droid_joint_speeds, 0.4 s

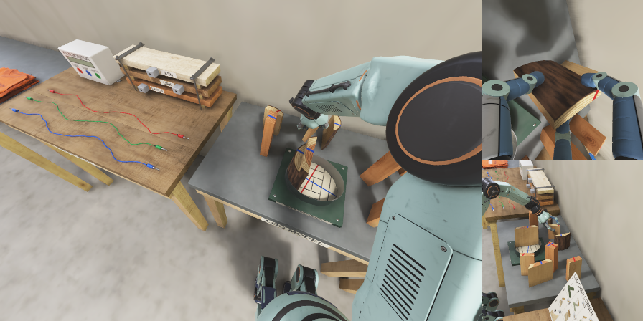R joints -15 23 96 -60 37 124, 609 44 935, 54 -35 -76, 27 -78 56, 42, tips 0 -37 146, 30 20 146, -13 8 149. Torso joints 180. Base. Camera 48 226 1417, 54 12 -83, 22 -97 0

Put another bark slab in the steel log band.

[0.05, -0.49, 0.09, 0.51, -0.02, -0.91, 0.81, 0.000, 0.000, 0.000, 0.000, 0.000, 0.000, 0.000, 0.000, 0.000, 0.000, 0.000, 0.000, 0.000]
